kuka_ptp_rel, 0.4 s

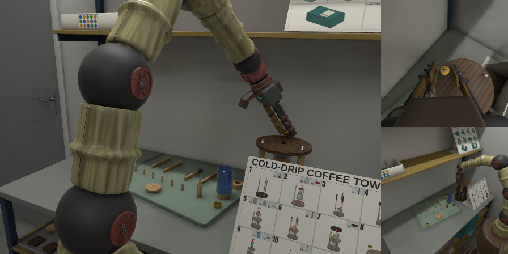R joints 22 14 15 90 -39 40 70, 644 -368 1118, 25 -54 -81, -91 -41 -1, 40. Torso joints 184. Base. Camera -361 -225 1397, 94 17 -28, 19 -98 2

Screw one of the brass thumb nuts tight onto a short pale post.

PTP_REL {A1 5.93, A2 -1.99, A3 -2.30, A4 6.25, A5 22.08, A6 -13.76, A7 -42.39}
